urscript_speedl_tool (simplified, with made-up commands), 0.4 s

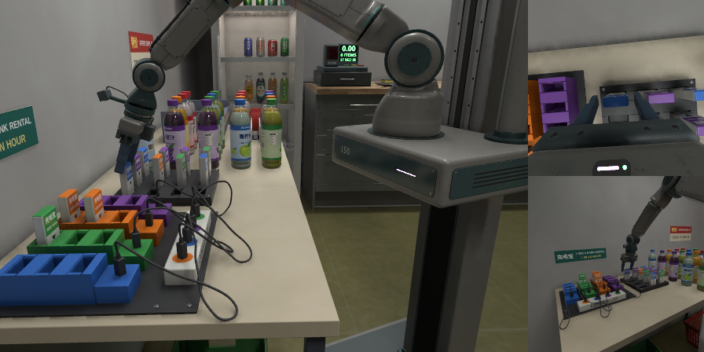R -340 261 930, -34 94 -1, -3 0 100, 64. Base. Camera 357, 0 30 95, 100 0 0

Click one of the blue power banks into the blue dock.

speedl(in_tool([-0.013, -0.001, 0.038, 0.00, 0.00, 0.00]), a=5)
rq_move(106)
set_base([0.000, 0.000, 0.000])
